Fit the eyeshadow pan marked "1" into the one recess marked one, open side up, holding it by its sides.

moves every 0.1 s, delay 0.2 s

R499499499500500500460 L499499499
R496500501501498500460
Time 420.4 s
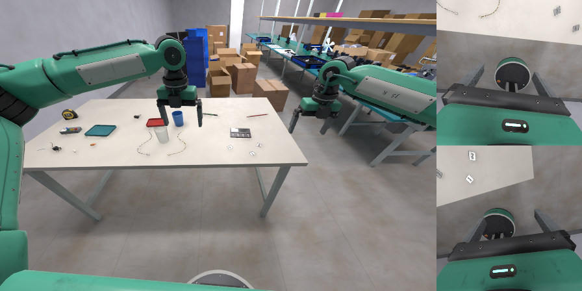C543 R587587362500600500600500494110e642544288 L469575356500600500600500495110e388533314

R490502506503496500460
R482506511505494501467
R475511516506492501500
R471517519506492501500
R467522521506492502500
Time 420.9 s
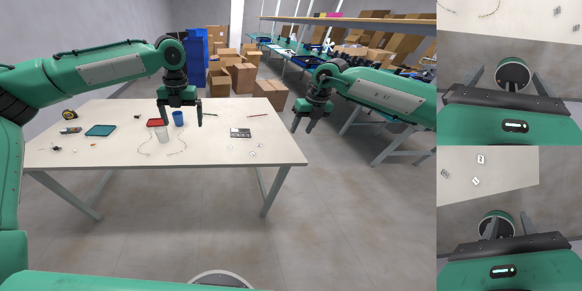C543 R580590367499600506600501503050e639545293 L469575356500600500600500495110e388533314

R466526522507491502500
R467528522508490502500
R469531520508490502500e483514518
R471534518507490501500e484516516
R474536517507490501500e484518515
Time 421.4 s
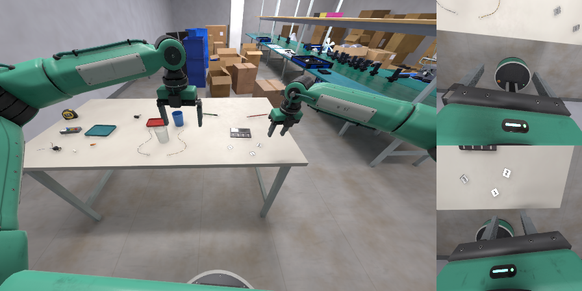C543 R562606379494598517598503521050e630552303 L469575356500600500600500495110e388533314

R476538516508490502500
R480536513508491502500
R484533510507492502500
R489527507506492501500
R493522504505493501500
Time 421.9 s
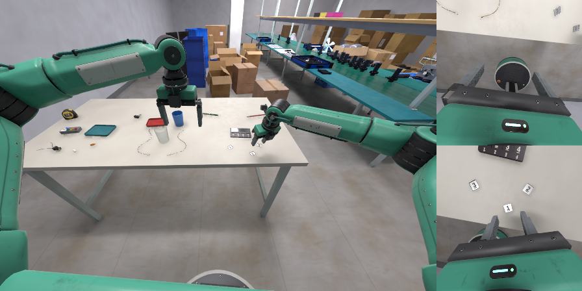C543 R550626387487595528592501538050e623562308 L469575356500600500600500495110e388533314

R496516502504495501500
R498510500
R499504499
hold
R500500499
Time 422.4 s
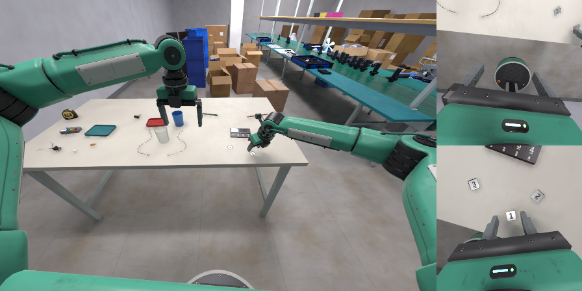C543 R548634389484593532589500545050e623567308 L469575356500600500600500495110e388533314

hold
hold
hold
hold
R500498498
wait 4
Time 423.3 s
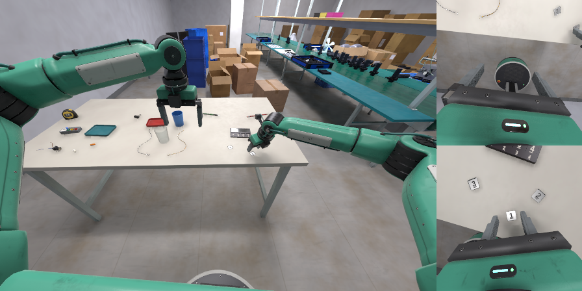C543 R548634389484593532589500545050e623567308 L469575356500600500600500495110e388533314

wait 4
R501504500500500500483
R501509501
R501512500
R501511500
R501509500
R500507499
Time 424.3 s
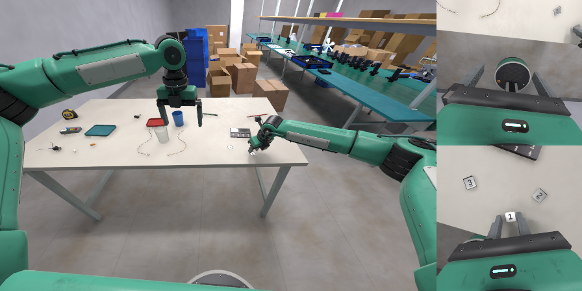C543 R548638389484594532589500545033e622569309 L469575356500600500600500495110e388533314

R500505499
R500503499
R500501499
hold
hold
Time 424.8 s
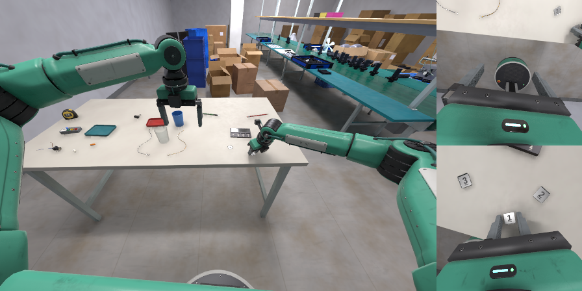C543 R549642389484594532589500545033e622571309 L469575356500600500600500495110e388533314

R500499499501500500497
hold
R500499499500500500497
hold
R500498499500500500497
hold
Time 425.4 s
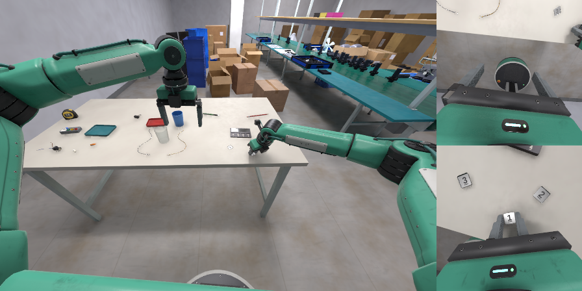C543 R549642389484593532589500545026e622571309 L469575356500600500600500495110e388533314

R500499499
hold
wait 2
R499495501
R497491503500502500500
R494487510500505500500
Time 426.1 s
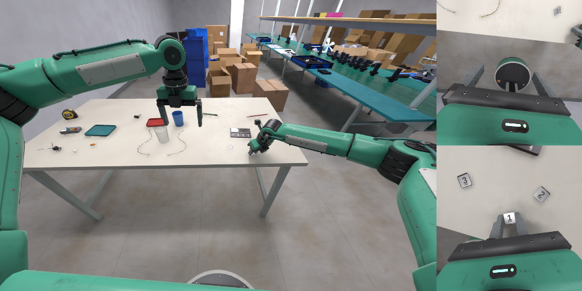C543 R549642389484593532589500545026e622571309 L469575356500600500600500495110e388533314

R489486517500507500500
R484488527500509500500
R480490534500510500500
R478493536500511500500
R478495537501511500500
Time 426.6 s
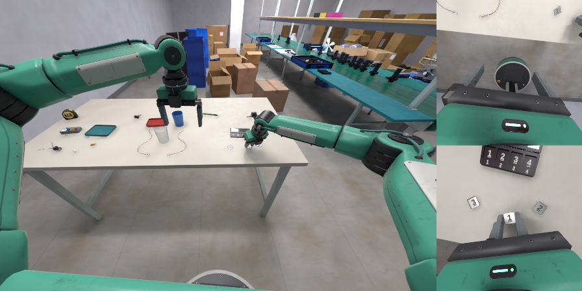C543 R543636400488593533594500534026e614569314 L469575356500600500600500495110e388533314

R478498537501512500500
R479500536501512500500
R481502532501512500500
R484503527501511500500
R488504520501510500500
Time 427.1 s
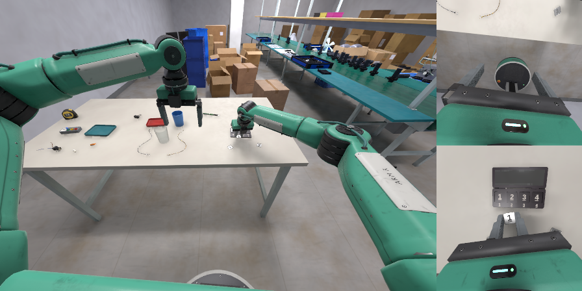C543 R530635422496593535599500511025e582570325 L469575356500600500600500495110e388533314

R492504514500508500500
R496503508500506500500
R498501504501504499500
hold
hold
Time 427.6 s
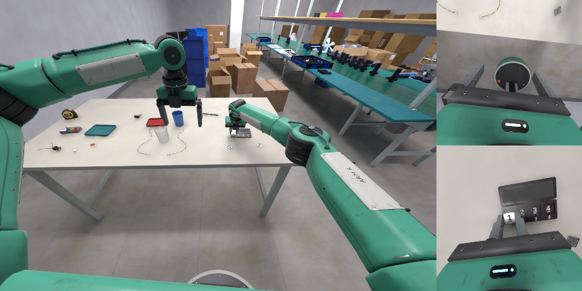C543 R526637430501594535600500497025e564573326 L469575356500600500600500495110e388533314

hold
R501499498
hold
R501499498
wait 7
R502500499
R502501501
R501501501500501501500
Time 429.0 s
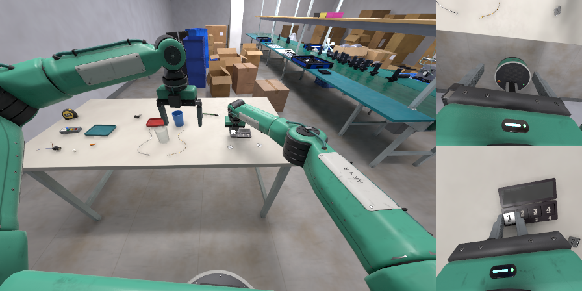C543 R525637430502593536600500497025e564573326 L469575356500600500600500495110e388533314

R501501500
R501501499
R501501498
R502501498
R502501497
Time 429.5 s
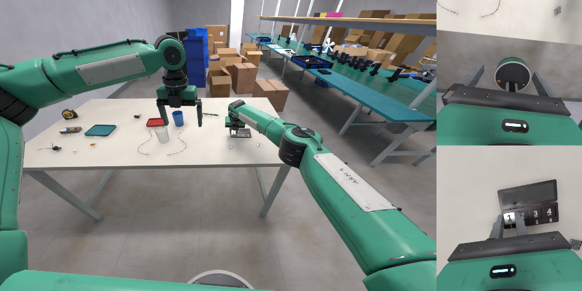C543 R526638432501593536600500496025e560574326 L469575356500600500600500495110e388533314

R501501497
R501501498
hold
hold
hold
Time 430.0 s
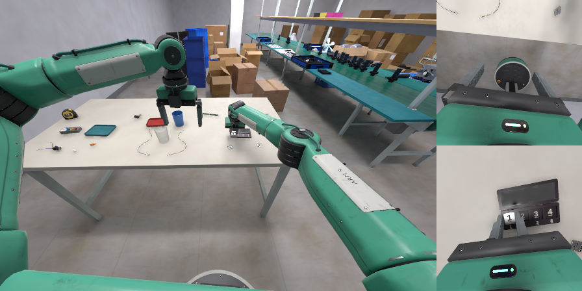C543 R526640432501593536600500496025e560575326 L469575356500600500600500495110e388533314

hold
R501499496
hold
R501499497
hold
hold
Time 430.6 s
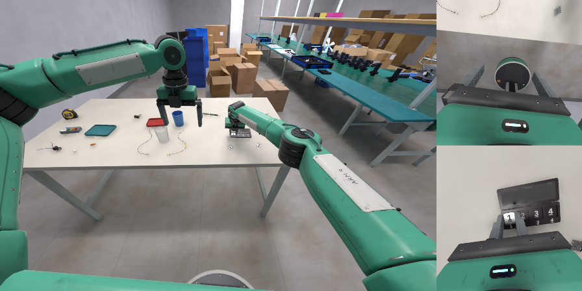C543 R526640431501593536600500496026e560575326 L469575356500600500600500495110e388533314

hold
hold
hold
hold
hold
R501499497500500500507
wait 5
R501496498
R501491498
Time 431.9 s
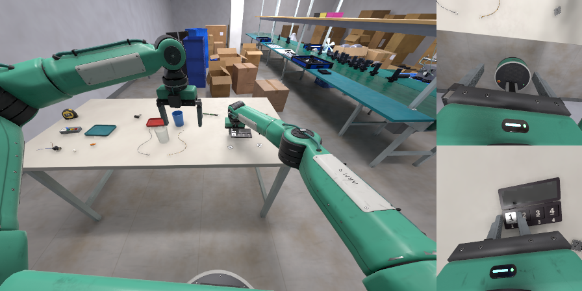C543 R526640431501593536600500496033e560574326 L469575356500600500600500495110e388533314

R501482497
R501473495
R501467493
R501466492
R500471492
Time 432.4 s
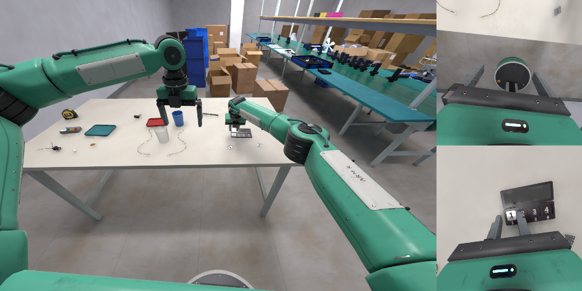C543 R526631430501593536600500496033e564571327 L469575356500600500600500495110e388533314

R500480493
R501487494
hold
hold
hold
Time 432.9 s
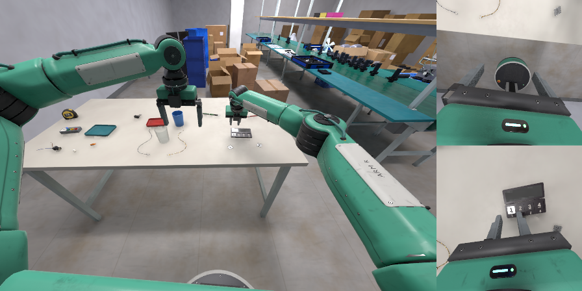C543 R526620428501593536600500496033e571563327 L469575356500600500600500495110e388533314

hold
hold
hold
R500499499
R500498500
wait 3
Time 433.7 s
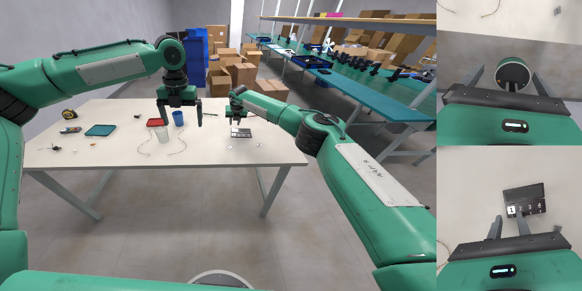C543 R525620428501593536600500496033e570563327 L469575356500600500600500495110e388533314

hold
R501499498
hold
hold
hold
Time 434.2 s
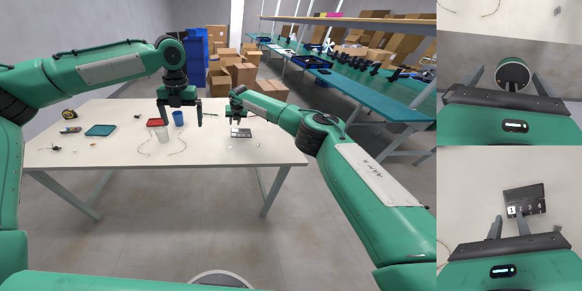C543 R526620428501593536600500496033e570563327 L469575356500600500600500495110e388533314

hold
hold
hold
hold
hold
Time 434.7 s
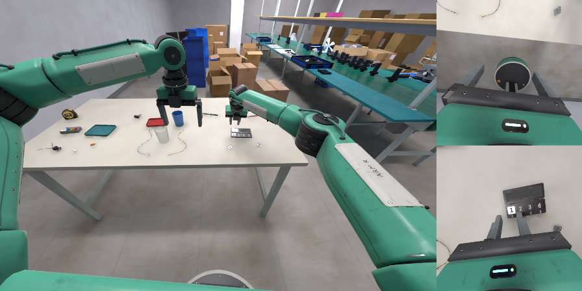C543 R526620428501593536600500496033e570563327 L469575356500600500600500495110e388533314

done
